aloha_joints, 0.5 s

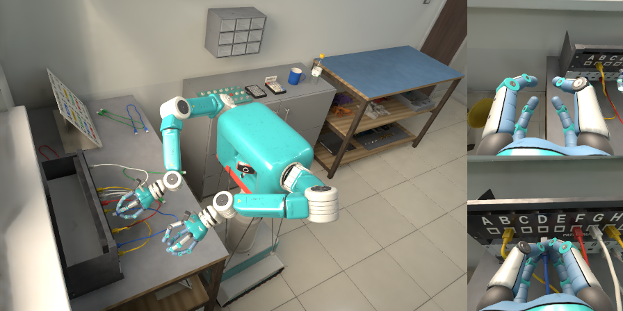R joints 120 16 -114 77 49 -65 -108, 664 12 171, 92 -9 -37, -33 -67 -67, 5, tips 0 -3 121, 6 0 122, 0 15 122, -15 0 122. L joints 135 74 -126 118 50 -41 -132, 595 268 244, 85 -7 -53, 33 -72 61, 36, tips 0 24 123, 25 0 123, 0 -25 123, -25 0 123. Torso joints 292. Base. Camera 876 798 1164, -50 -57 -66, -82 55 14
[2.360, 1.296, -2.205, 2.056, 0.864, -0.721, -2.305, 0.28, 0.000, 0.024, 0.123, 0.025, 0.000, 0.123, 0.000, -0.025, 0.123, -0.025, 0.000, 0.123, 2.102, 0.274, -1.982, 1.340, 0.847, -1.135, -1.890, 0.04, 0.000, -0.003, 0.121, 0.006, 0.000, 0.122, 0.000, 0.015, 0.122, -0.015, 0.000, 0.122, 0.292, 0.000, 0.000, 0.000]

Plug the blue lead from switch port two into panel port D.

[2.360, 1.297, -2.205, 2.056, 0.864, -0.721, -2.305, 0.28, 0.000, 0.024, 0.123, 0.025, 0.000, 0.123, 0.000, -0.024, 0.123, -0.024, 0.000, 0.123, 2.075, 0.275, -1.969, 1.302, 0.813, -1.112, -1.833, 0.00, 0.000, 0.018, 0.103, -0.028, 0.000, 0.090, 0.002, -0.020, 0.092, 0.018, 0.002, 0.097, 0.292, 0.000, 0.000, 0.000]
